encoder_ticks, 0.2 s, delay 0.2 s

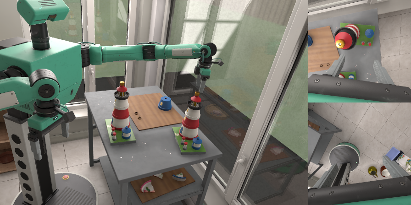R joints 141 73 -119 125 -67 98 -130, 413 -359 427, 0 0 -100, 0 -100 0, 110. L joints 93 40 -73 59 -98 107 43, 734 404 398, 0 0 -100, 42 -91 0, 70. Torso joints 715. Base. Camera 875 -804 945, -27 83 -50, 93 36 11
3656,2878,690,3473,1285,3169,572,110,3107,2508,1221,2721,933,3271,2536,70,715,0,0,2048

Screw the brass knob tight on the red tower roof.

3658,2877,691,3473,1287,3171,573,110,3143,2457,1173,2711,973,3260,2587,70,713,0,0,2048
